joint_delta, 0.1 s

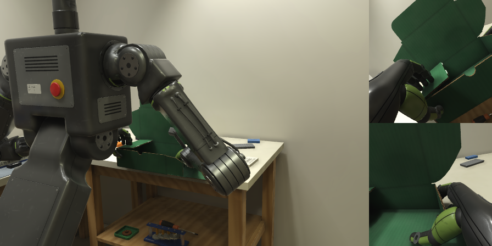R joints 0 43 -38 114 -3 -18 93, 421 -92 817, 26 76 -59, 96 -16 22, 78, tips 26 2 125, 24 96 125, 6 94 125, -10 41 65, -21 39 58. L joints -8 36 -58 139 -53 -65 68, 327 87 871, 59 -9 -80, -80 9 -59, 50, tips 15 -13 124, 21 -78 125, 4 -78 125, -12 -73 122, -27 -75 109. Torso joints 425. Base. Camera -601 -675 1184, 87 47 -18, 47 -88 -3

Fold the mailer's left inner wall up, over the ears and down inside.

R494491501490488503493502t489497500i500497501m500500500r500500500l500500499 L537579500524596547487507t500503500i500495500m500496500r500491500l500493500 B500500500
